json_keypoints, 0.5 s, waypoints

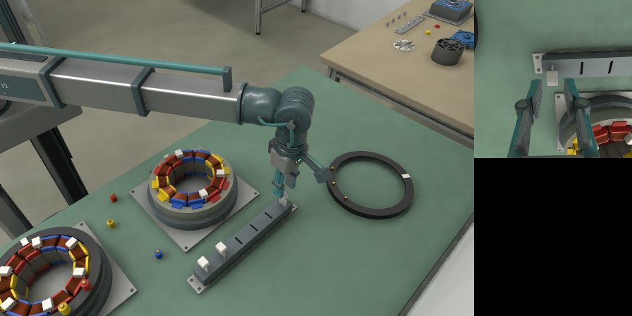R 750 427 104, 0 0 -100, 0 -100 0, 29. Base. Camera 1066 -15 767, -51 47 -73, 69 73 -1
{"arm": {"points": [750.1, 427.1, 223.6, 750.1, 451.3, 103.5, 749.9, 402.4, 103.6]}, "base": [0.0, 0.0, 0.000]}

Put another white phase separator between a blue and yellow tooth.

{"arm": {"points": [750.0, 427.0, 200.7, 750.0, 451.3, 80.7, 749.9, 402.3, 80.7]}, "base": [0.0, 0.2, 0.000]}
